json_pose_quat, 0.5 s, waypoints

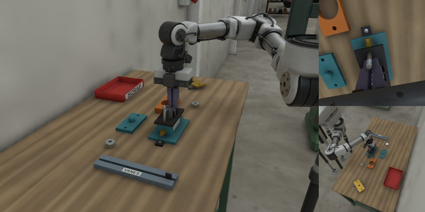R 596 -42 962, -1 0 -100, -100 0 1, 4. Base. Camera 347 662 1316, 35 -83 -43, -92 -38 -2
{"arm": {"position": [0.596, -0.042, 0.962], "rotation": [0.002, 0.706, -0.708, -0.002], "gripper": 0.004}, "base": [0.000, 0.000, 0.000]}

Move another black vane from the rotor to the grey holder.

{"arm": {"position": [0.596, -0.035, 1.011], "rotation": [0.002, 0.713, -0.702, -0.002], "gripper": 0.000}}
